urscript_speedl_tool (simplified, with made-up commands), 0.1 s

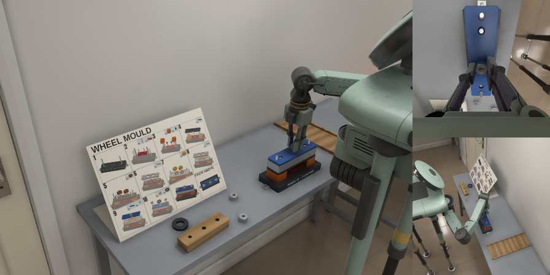R 316 730 1205, 0 100 1, 62 0 -78, 22. Base. Camera 865, 0 50 86, 100 0 0

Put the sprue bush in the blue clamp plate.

speedl(in_tool([-0.001, -0.001, 0.024, 0.00, 0.00, 0.00]), a=5)
rq_move(229)
set_base([0.000, 0.000, 0.00])
